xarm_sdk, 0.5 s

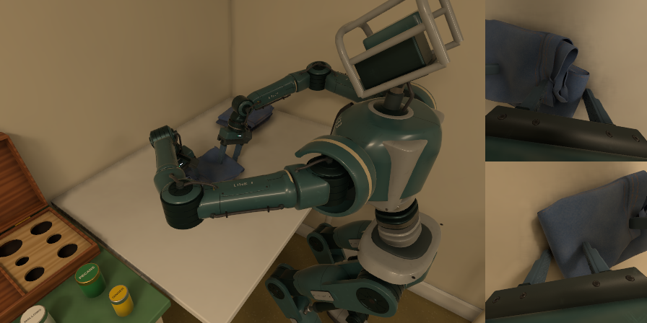R 490 104 804, 5 32 -94, 13 94 33, 59. L 499 284 804, -1 -30 -96, 4 95 -30, 66. Base. Camera -158 724 1465, 54 -59 -60, -73 -68 1
right.set_servo_cartesian([490.2, 104.0, 804.4, 160.9, 0.1, 171.8])
right.set_gripper_position(456)
left.set_servo_cartesian([499.3, 283.7, 804.3, -162.8, 0.0, 177.6])
left.set_gripper_position(509)
base.move(0.0, 0.0, 0.0)

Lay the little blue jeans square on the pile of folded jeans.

right.set_servo_cartesian([491.0, 110.7, 802.1, 155.3, -0.1, 171.7])
right.set_gripper_position(337)
left.set_servo_cartesian([499.8, 275.1, 800.4, -157.9, -0.3, 177.3])
left.set_gripper_position(385)
base.move(-0.1, 0.2, 0.0)
